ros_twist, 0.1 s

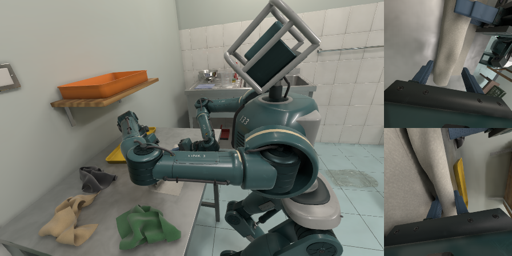R 454 -50 858, 94 -1 -34, 34 -1 94, 28. L 468 67 899, -39 0 -92, -92 1 39, 70. Base. Camera 121 606 1330, 28 -86 -42, -96 -26 -10

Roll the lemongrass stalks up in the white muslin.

right_twist: {linear: {x: 0.000, y: 0.000, z: 0.000}, angular: {x: 0.00, y: 0.00, z: 0.00}}
right_gripper: {position: 0.025}
left_twist: {linear: {x: 0.012, y: -0.001, z: -0.004}, angular: {x: 0.00, y: 0.26, z: 0.00}}
left_gripper: {position: 0.070}
cmd_vel: {linear: {x: 0.000, y: 0.000}, angular: {z: 0.00}}
